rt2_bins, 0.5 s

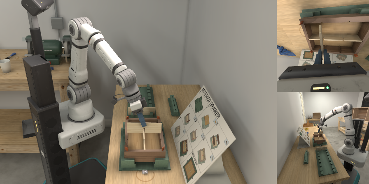R 125 -510 1009, 16 -35 -92, 58 79 -20, 5. Camera -509 -1266 1717, 55 68 -48, 78 -62 1

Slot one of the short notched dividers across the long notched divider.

0 127 126 114 128 128 128 254
